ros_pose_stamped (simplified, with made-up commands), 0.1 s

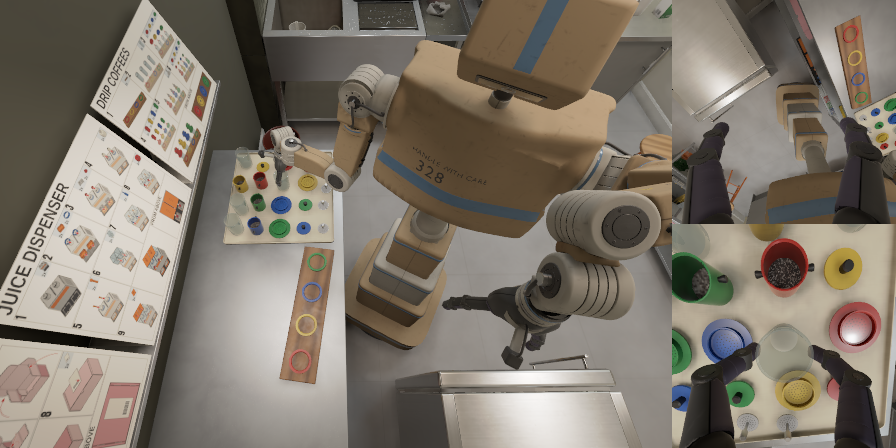R 23 -606 77, 6 -16 -98, -94 -34 0, 53, tips 0 -34 146, 0 35 146. L 383 143 559, 0 0 -100, 0 -100 0, 126, tips 0 75 146, 0 -74 147. Base. Camera 601 -48 1134, -41 -22 -89, -47 88 0
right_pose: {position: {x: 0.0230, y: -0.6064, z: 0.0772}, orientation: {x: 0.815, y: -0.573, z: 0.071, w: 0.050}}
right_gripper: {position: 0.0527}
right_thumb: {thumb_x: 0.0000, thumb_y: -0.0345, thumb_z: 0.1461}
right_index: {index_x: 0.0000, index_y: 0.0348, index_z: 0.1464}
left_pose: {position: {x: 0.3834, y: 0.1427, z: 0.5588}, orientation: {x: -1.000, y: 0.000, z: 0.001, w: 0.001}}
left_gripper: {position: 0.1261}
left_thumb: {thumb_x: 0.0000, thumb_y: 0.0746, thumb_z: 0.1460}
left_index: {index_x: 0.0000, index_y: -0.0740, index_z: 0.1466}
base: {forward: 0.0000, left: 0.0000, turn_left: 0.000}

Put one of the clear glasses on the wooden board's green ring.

right_pose: {position: {x: 0.0247, y: -0.6057, z: 0.0871}, orientation: {x: 0.816, y: -0.571, z: 0.070, w: 0.050}}
right_gripper: {position: 0.0377}
right_thumb: {thumb_x: 0.0000, thumb_y: -0.0236, thumb_z: 0.1441}
right_index: {index_x: 0.0000, index_y: 0.0191, index_z: 0.1434}
left_pose: {position: {x: 0.3833, y: 0.1425, z: 0.5589}, orientation: {x: -1.000, y: 0.000, z: 0.001, w: 0.000}}
base: {forward: 0.0002, left: 0.0001, turn_left: 0.000}
